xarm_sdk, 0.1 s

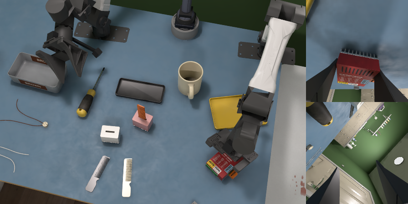R 350 -311 1038, 98 16 -13, -5 80 60, 75. L 482 203 920, 35 -27 -90, 62 79 1, 75. Camera 963 69 2070, -48 -10 -87, -17 99 -2
right.set_servo_cartesian([349.6, -310.6, 1038.3, 101.8, 52.1, 108.5])
right.set_gripper_position(850)
left.set_servo_cartesian([482.3, 202.8, 919.7, 179.5, 26.3, 141.6])
left.set_gripper_position(850)

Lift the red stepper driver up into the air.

left.set_servo_cartesian([483.0, 202.5, 918.2, 179.6, 26.2, 141.6])
